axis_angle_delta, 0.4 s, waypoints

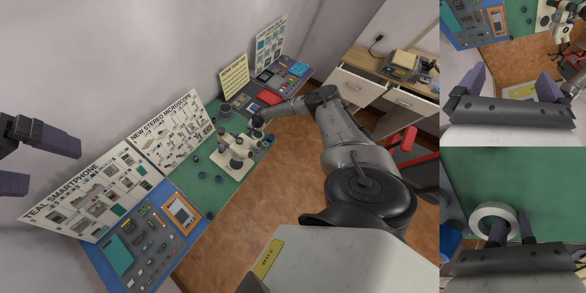R 391 -578 18, 0 0 -100, 96 28 0, 25. L 460 83 613, -16 -22 -96, -26 -93 26, 94. Base. Camera 203 -47 831, 31 -34 -89, -74 -68 0

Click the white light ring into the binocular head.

right position: 0.0 0.0 0.3; rotation: -0.44 0.44 0.78 0.1; gripper: 0.9
left position: 0.0 -0.1 -0.4; rotation: 0.03 0.81 0.58 0.4
base: 0.0 0.0 0.0
